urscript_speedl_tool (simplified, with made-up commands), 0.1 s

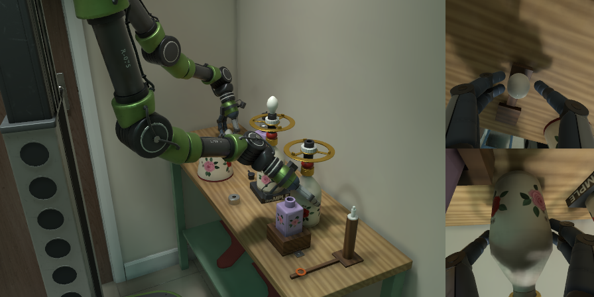R 225 699 1086, 59 74 33, -48 0 88, 84, tips 0 -50 145, 12 51 146, -12 51 146. L 4 738 1617, -4 100 6, 57 7 -82, 46, tips 0 32 146, 12 -31 147, -12 -31 146. Base. Camera 792, -1 44 90, 100 3 0

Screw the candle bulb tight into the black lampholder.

right: speedl(in_tool([0.000, 0.000, 0.000, 0.00, 0.00, 0.00]), a=5)
right: rq_move(115)
right: set_thumb([0.000, 0.000, 0.000])
right: set_index([0.000, 0.000, 0.000])
right: set_middle([0.000, 0.000, 0.000])
left: speedl(in_tool([0.000, 0.000, 0.000, 0.00, 0.00, 0.00]), a=5)
left: rq_move(172)
left: set_thumb([0.000, -0.049, -0.001])
left: set_index([0.000, 0.042, 0.000])
left: set_middle([0.000, 0.038, 0.000])
set_base([0.000, 0.000, 0.00])
